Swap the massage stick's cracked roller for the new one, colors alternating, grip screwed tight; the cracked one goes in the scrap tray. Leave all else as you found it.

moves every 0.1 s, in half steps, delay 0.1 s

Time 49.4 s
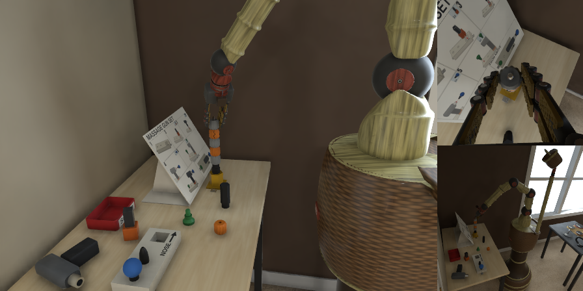C521 R495583541484583553596500529038e569450467

R505428497
R511430493
R524438489e534474479
R554462479500504500500e545480474
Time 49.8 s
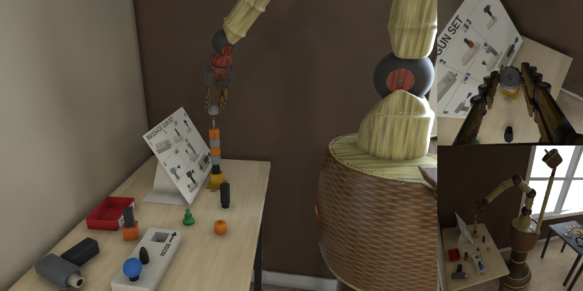C521 R496568541484583553596500529038e575442463

R581490470
R586522466500506500500
R577548471499506498500
R560572478501506498500
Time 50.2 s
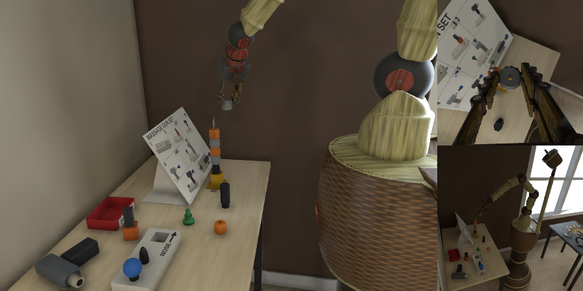C521 R513567534485583553597501526038e588439456

R547586481500506500500
R540590485500506500500
R536592486500506500500
R528594490
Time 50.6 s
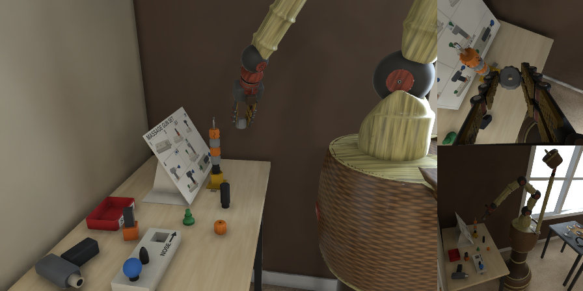C521 R522587531488583554598500521038e586449458

R523596492501502502500
R517596493
R513598494
R509598495502502499500
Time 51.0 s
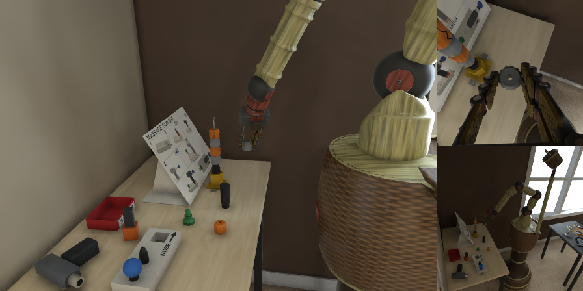C521 R526606530489584554598500520038e582461460

R507594496e453568531
R503584497501500502500e444552540
R502572499e453544533
R502552499
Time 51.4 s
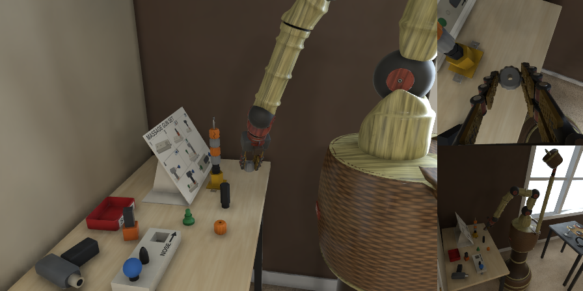C521 R528630529490584554598499518038e571478468

R502532499e476526517
R501512498e481510513
Re491504505
hold
